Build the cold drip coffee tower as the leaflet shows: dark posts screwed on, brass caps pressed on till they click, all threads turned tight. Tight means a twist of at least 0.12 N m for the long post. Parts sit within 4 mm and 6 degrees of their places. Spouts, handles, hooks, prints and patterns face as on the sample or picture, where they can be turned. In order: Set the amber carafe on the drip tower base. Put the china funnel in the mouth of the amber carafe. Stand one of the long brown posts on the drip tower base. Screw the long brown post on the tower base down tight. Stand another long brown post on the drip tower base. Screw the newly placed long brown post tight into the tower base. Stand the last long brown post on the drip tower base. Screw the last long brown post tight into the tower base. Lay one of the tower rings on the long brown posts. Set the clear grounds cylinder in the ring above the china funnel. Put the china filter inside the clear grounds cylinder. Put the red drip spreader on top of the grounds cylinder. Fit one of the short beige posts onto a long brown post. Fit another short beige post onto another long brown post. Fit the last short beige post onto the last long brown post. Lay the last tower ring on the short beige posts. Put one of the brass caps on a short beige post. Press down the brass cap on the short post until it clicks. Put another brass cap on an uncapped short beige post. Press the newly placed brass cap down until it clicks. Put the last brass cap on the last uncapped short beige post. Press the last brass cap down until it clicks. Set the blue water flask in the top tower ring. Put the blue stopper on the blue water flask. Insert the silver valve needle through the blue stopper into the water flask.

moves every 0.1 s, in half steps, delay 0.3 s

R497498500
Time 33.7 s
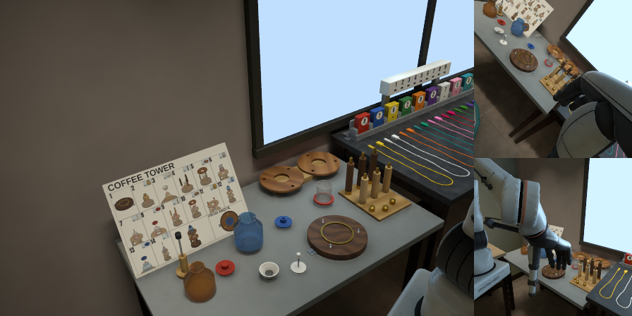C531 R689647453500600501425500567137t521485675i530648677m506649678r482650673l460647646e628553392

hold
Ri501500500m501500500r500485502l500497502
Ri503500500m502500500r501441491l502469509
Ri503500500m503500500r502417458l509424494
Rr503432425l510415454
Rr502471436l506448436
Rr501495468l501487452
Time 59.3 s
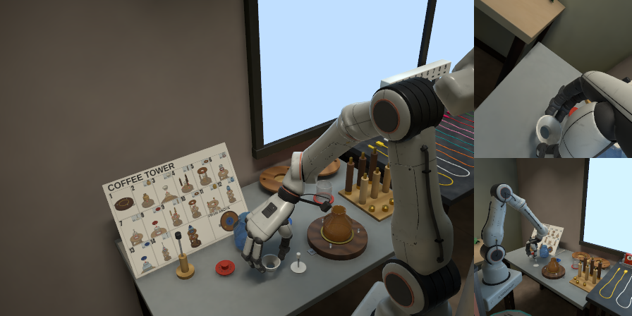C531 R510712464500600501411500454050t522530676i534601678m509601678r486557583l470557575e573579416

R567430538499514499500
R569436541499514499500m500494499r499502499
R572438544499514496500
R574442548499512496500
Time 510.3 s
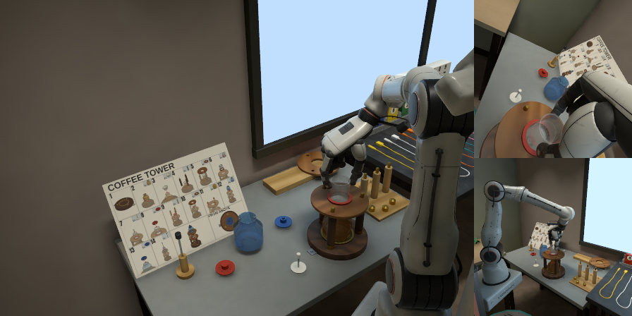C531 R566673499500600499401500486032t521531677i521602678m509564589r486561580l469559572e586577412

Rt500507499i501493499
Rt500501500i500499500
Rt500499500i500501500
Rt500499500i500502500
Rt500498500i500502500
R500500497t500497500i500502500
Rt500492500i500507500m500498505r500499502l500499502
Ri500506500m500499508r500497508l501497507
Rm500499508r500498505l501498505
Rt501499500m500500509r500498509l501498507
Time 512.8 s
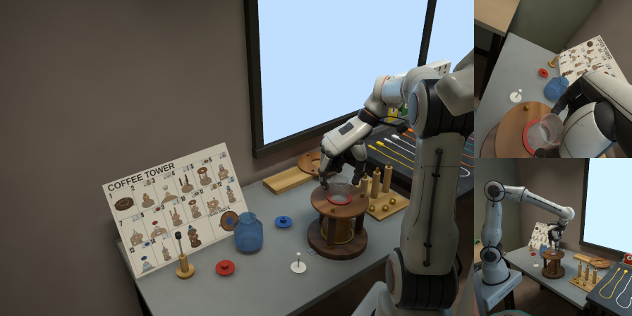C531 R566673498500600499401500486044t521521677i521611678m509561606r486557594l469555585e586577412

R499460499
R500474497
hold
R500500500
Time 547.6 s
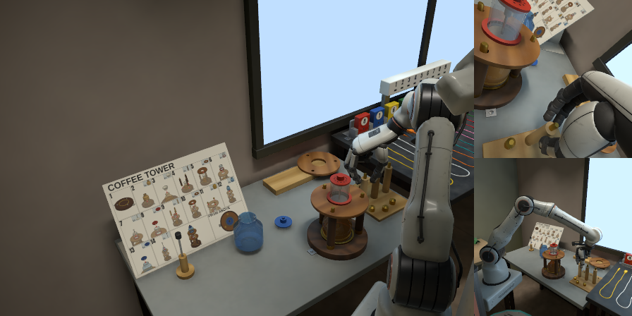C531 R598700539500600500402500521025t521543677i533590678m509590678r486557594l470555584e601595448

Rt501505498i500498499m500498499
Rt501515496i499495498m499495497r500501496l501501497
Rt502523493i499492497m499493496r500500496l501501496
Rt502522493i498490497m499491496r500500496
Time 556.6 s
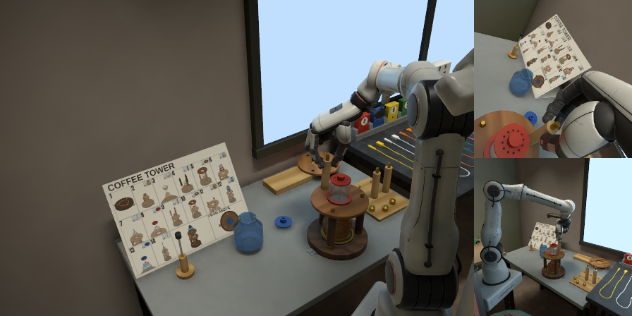C531 R559663512498600499402498521016t521547677i534585678m509584677r486561579l469560572e585577411

Rt500494500i500506500m500506500r500499502l500499502
Ri500506500m500508500r500499505l501497504
Ri500504500m500505501r500498505l501497508
Rr500498509l501499504
Rl500500502
Rr500499506l500500502
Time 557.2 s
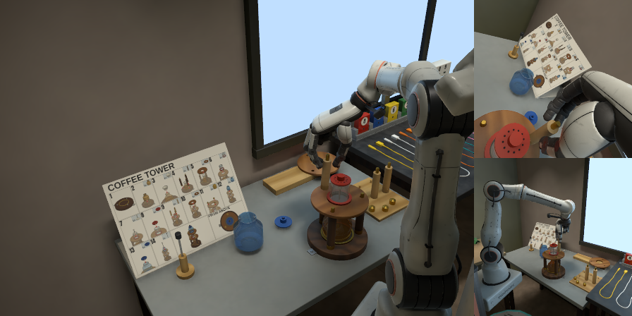C531 R559663512498600499402498521030t521541677i534592678m509592677r486559582l469558574e585577411

hold
Rr500500503l501500502
Rl501500502
R501498499l500500502
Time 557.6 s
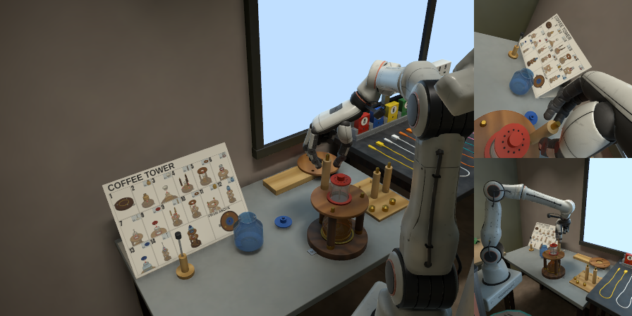C531 R559663512498600499402498521032t521540677i534593678m509593678r486557591l469557580e585577411

R500492497l500500502
R501488496l500499502
Rl501499501
R501496499l501499501
hold
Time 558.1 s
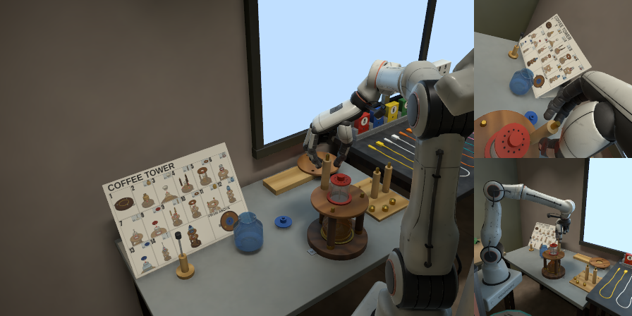C531 R559663512498600499402498521032t521540677i534593678m509593678r486557594l469556583e585577411

hold
Rt500504500i500497500m500496500
Rt500506500i500495500m500494500
Rm500494500
Rt500505500i500495500m500494500
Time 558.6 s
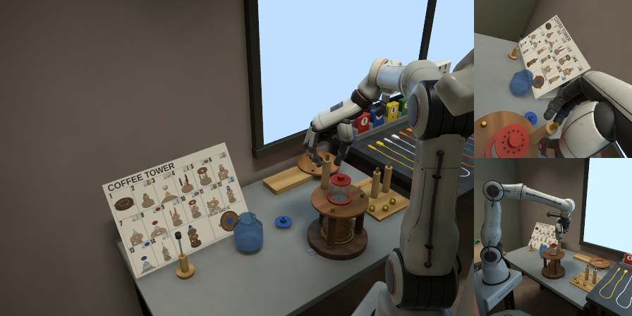C531 R559662512498600499402498521032t521540677i534593678m509593678r486557594l470555585e585577410

Rt500505500i500495500m500499500
Rt500501500i500495500
Rt500502499i500499500m500497499
Rt501506498i499498499m500494498r500500498l500500499
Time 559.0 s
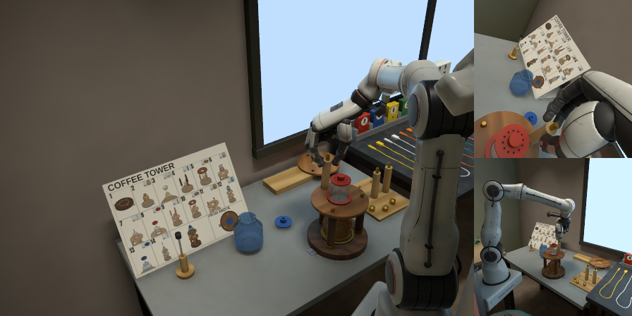C531 R559662512498600499402498521020t521546677i534588678m509587679r486557594l470555585e585577410

Rt501510497i499497498m500493497r500500496l501500496
Rm500494498r500500496
Rr500500496l501501496
Rr500500496l501501496
Ri499496499r500500496
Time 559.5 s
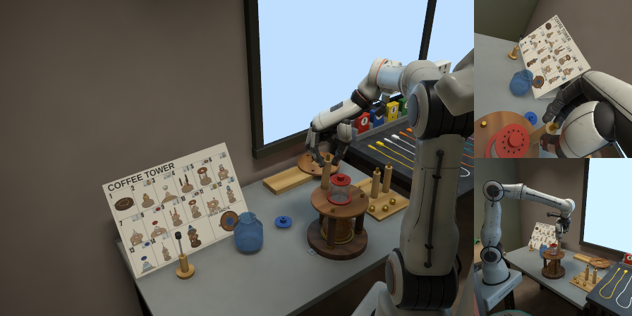C531 R559662512498600499402498521017t521547677i534585678m509586678r486557592l470555583e585577410

Rr500501496l500501497
Rr499501496l500501497
R497500500
R494500503r499501496l500501497
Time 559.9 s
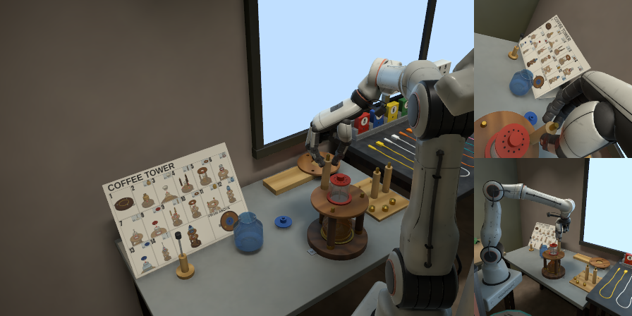C531 R559662512498600499402498521017t521548676i534585677m509586678r486557587l471556578e585577410

R492498506
hold
Rr500502499l500501499
hold
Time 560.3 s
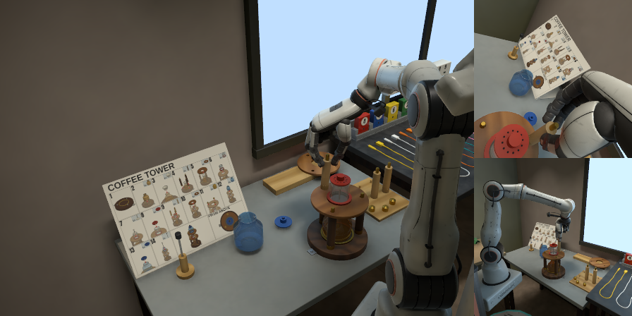C531 R558662512498600499402498521017t521548676i534585678m509586678r486558582l470558574e585577411

hold
Rt500506498i500497499m499496498r500501499
Rt500502500i500499500m500499500r500499500
Rt500499500i500501500m500501500r500499500
R500500500t500499500i500502500m501502500
Rt500498500i500502500m500502500
Rt500498500i500503500m500503500
Rt500494500i500506500m500507500r500499503l500499502
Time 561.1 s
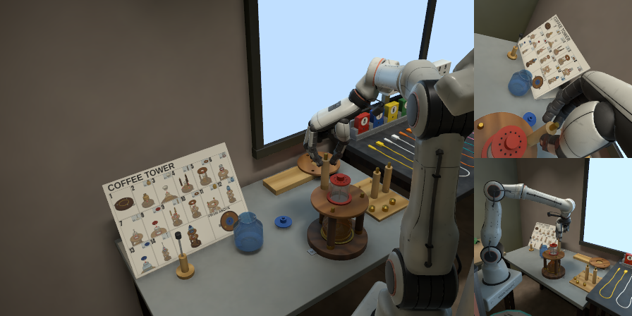C531 R558662513498600499402498521019t521546677i534586678m509587679r486559580l469559572e585577411

Rt500495500i500505500m500505499r500499505l501498505
Rr500499505l500498504
Rr500499509l501498507
Rl500500505
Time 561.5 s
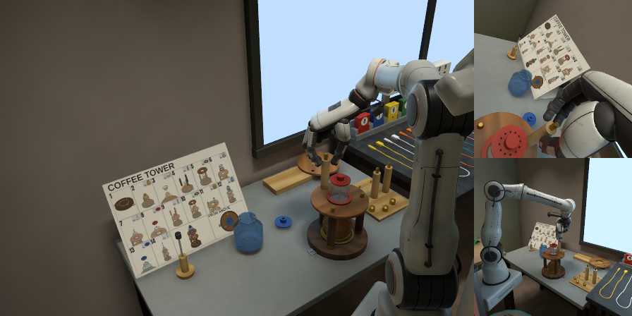C531 R558662513498600499402498521029t521542677i534591678m509592679r486558582l469558574e585577411

Rr500500506l500500504
Rl501500502
Rr500500502l501500502
Rl501500502
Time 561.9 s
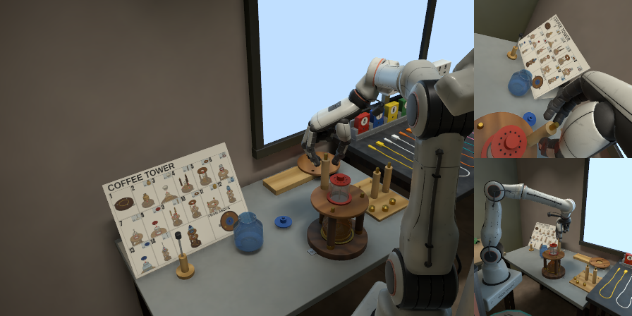C531 R558662513498600499402498521032t521540677i534593678m509593678r486557591l469557581e585577411

R499492499l500499502
R499472499
R503448500
R513430507
R526424517
